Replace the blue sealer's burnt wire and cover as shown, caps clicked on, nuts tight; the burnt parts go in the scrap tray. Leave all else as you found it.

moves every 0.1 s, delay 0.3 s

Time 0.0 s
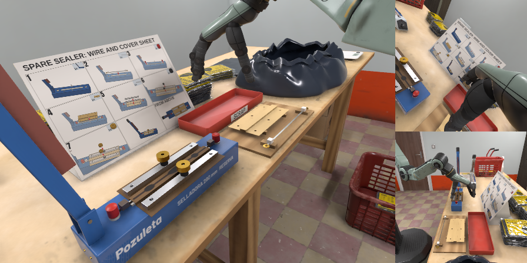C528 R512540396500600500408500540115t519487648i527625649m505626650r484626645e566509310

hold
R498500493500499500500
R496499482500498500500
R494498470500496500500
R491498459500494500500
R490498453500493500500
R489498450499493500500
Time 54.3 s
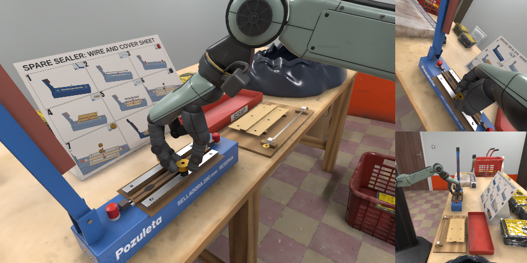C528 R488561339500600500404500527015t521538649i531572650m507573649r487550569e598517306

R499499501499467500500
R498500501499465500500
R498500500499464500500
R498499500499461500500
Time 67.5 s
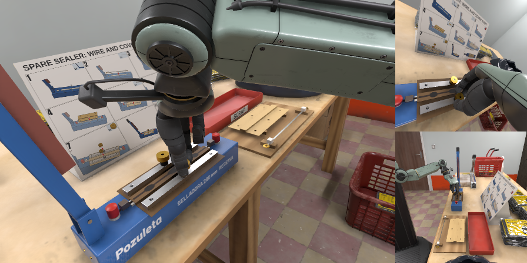C528 R488561339501600499484501599016t520538648i531572650m508575650r487548577e582513302

R500499501500468501500r500501497
R500499501500469501500
R500499501500470501500r500501497
R500499501500471501500
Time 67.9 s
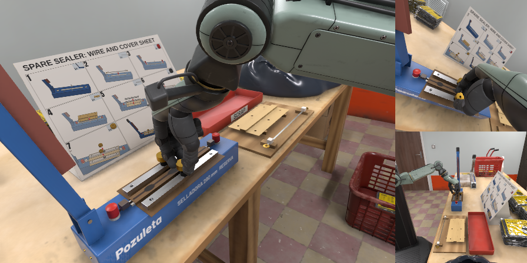C528 R488561339501600500436501577016t520539648i531572650m508574650r487548573e594517303

R499500501499471501500r500501497
R499500501499471500500
R499499501499471500500
R499499501499470500500r500501499
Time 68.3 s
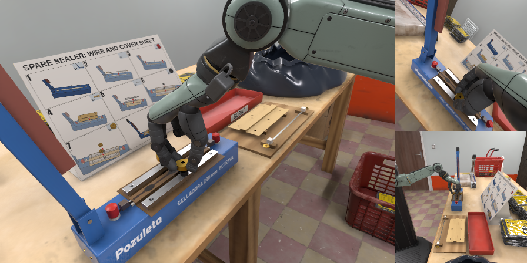C528 R488561339501600500409500541016t520538649i531572650m508574650r487550570e598517305

R499500501499468501500
R499499501499467501500
R498499501500466500500
R498500501500464500500
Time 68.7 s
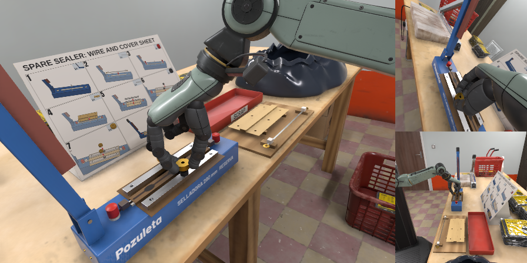C528 R488561339501600500400501497016t520538649i530572650m508574649r486551568e595516309

R498500501499462500500
R498499501499460499500
R498499500499458499500
R498500500499456499500
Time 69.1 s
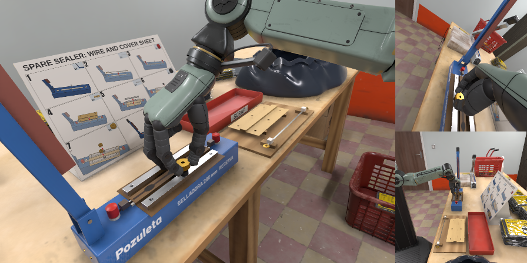C528 R488561339500600501415500447016t521538649i530572650m508574649r486551567e586512317

R498499500499458500500
R498499500500460500500
R498499499500462499500
R498499499500465499500t498515495m500495498
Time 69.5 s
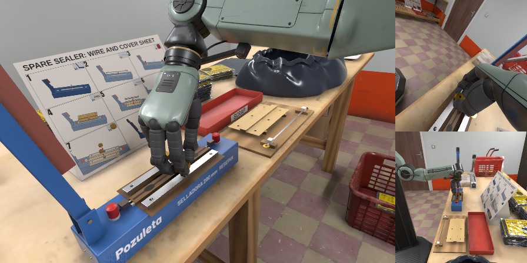C528 R488561339500600500463500407016t521538649i530572650m508574649r486551567e569502327

R498499499500473499500
R498499499500486499500
hold
hold
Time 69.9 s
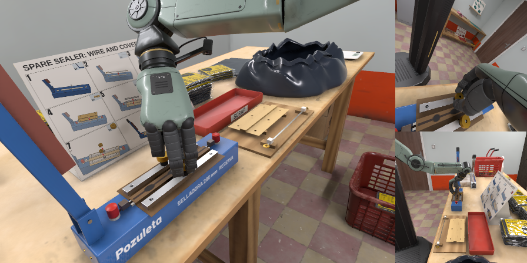C528 R488561339500600500519500402016t521538648i531572650m508574649r486551567e553488331

hold
R499499498500501500500t499508498i499496499m500497499
R499499498500504500500t500501500i500499500m500499500
R499500499500516500500t500499500i500501500m500501500
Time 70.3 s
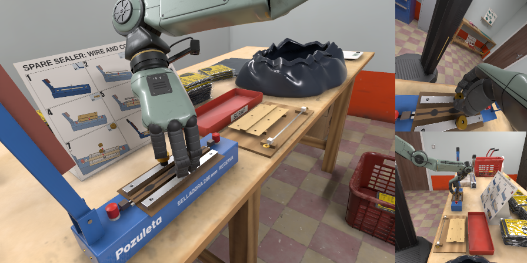C528 R488561339500600500531500405016t521539648i531573650m508574649r486551567e548483332

R499500499500528500500
R500500499500534500500i500501500m500502500
R500500500500537500500t500500499m500502500
R501500500500541500500t501497500i499503500m500504500
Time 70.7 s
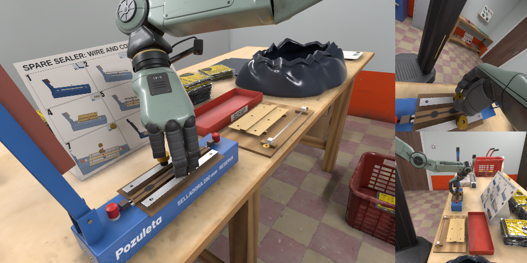C528 R488561339500600500521500402018t521537649i531574651m508575650r486551567e552487331

R501500499500544500500i499504499m500502500
R502500499500544500500t501498500i500503499
R502500500500543500500i500501500
R501500500499541500500t499500500i500501500m500501500r500498504
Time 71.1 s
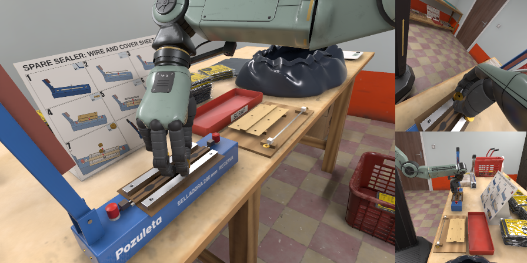C528 R487561339500600500466500406023t520535648i531576651m508577650r486551567e568501327

R500501499500539501500i500501500r500497507
R500501499500537501500r500497508
R501500499500534500500t499500500r500499507
R501500500501532500500r500500505
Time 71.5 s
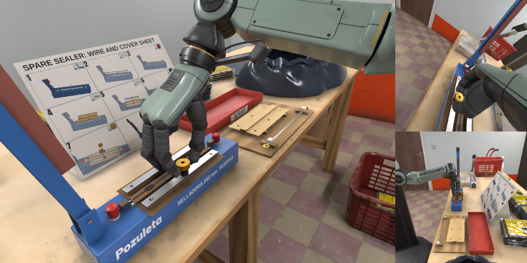C528 R488561339501600499416500446027t521533648i530579650m508579650r487551568e584512318

R500500499501532500500
R500500499500531500500r500500502
R500500500500530500500
R500500500501530500500
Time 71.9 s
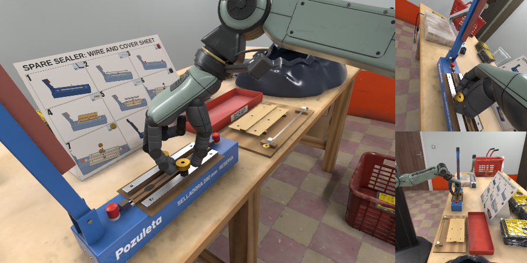C528 R488561339500600500400500495028t520533648i531580650m508579650r487548577e595516310

R500500499501529500500
R500501499501529500500
R500501500501530499500
R500500500500532499500
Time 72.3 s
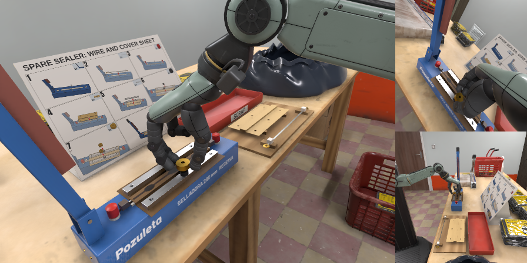C528 R488561339500600499409501540028t520533648i531580650m508579650r487548579e598517305

R499499499500533500500
R499500499501534499500
R499500500501537499500
R500500500500537499500
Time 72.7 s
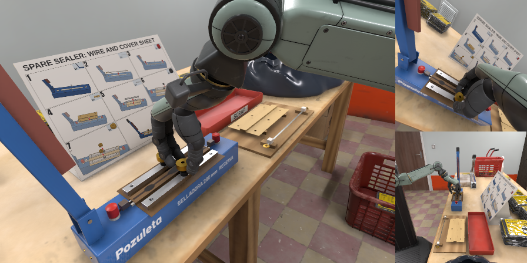C528 R488561339500600499436501577028t520533648i531580650m508579650r487548579e594517303

R500500500500535499500
R500499500501528499500
R500499500500514499500
hold
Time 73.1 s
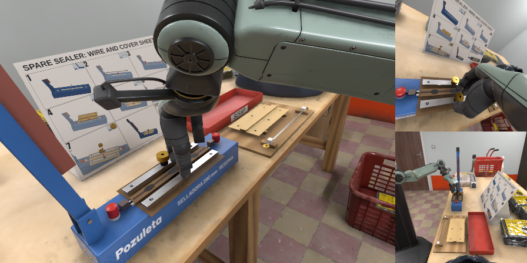C528 R488561339499600499485501599028t520533648i531580650m508579650r487548579e582513302

R500500500500500499500
hold
hold
R500499499500499500500t500503500i500497500m500497500
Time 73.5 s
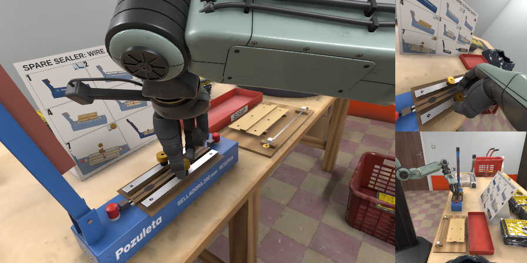C528 R488561339500600499510501599028t520533648i531580650m508579650r487548579e575510301

R501498500500498500500t500504500i500496500m500495500
R501499500500498500500t500504500i500495500
R500500500500498500500t500504500i500495500m500495500
R500500500500498500500t500499500i500495500m500495500
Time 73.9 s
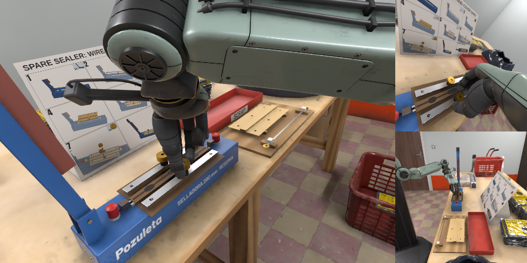C528 R488561339500600500510500600027t520533648i531579650m508579650r487548579e575510301

R500500500500496500500t500502499i500499499m500499499
R500501500500485500500t501508498i499497499m500498498r500501498
R500500499500473500500t501515496i499495498m500496497r500500496
R501499500500466501500m500495498
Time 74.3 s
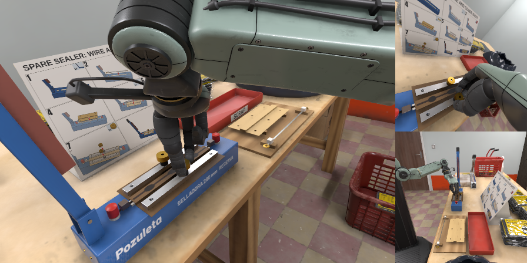C528 R488560339500600500506500600019t520536649i531574650m508574650r487548579e575510301

R500500501500464501500i499494498m500494498r500500497
R500499501500465501500r500500497
R500499501500467501500r500500497
R500500501499468501500r500501497
